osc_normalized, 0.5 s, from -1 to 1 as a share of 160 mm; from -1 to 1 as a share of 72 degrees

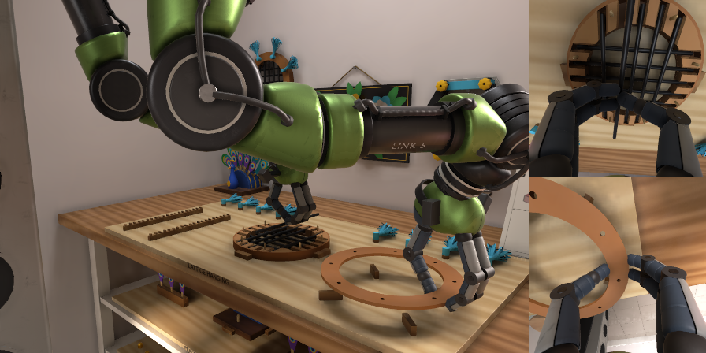R 365 -333 795, 0 0 -100, -17 -98 0, 21, tips 0 -19 144, 12 20 146, -12 20 146. L 467 31 801, 1 -2 -100, 5 100 -2, 0, tips 0 8 129, 12 -6 131, -12 -6 131. Base. Camera -182 -543 1048, 70 70 -17, 70 -71 -2

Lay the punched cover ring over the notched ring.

[0.000, 0.000, 0.000, 0.000, 0.000, 0.000, 0.89, 0.000, 0.000, 0.000, 0.000, 0.000, 0.000, 0.000, 0.000, 0.000, -0.004, -0.005, -0.031, 0.000, 0.000, 0.000, 0.99, 0.000, 0.000, 0.000, 0.000, 0.000, 0.000, 0.000, 0.000, 0.000, 0.000, 0.000, 0.000]
